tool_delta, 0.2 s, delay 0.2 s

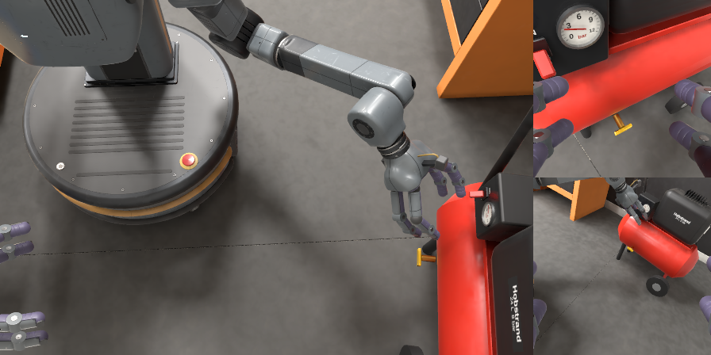R -356 694 121, 88 37 31, 44 -35 -83, 151, tips 22 -87 176, 22 87 176, -22 87 176, -22 -87 176. L 358 922 306, 59 63 -49, -60 -6 -80, 96, tips 22 56 176, 22 -58 176, -22 -58 176, -22 58 176. Camera 1360, 0 92 38, 100 0 0

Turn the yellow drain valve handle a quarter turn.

R500500500 L462513499493506466477t500493500i500519500m500519500r500481500
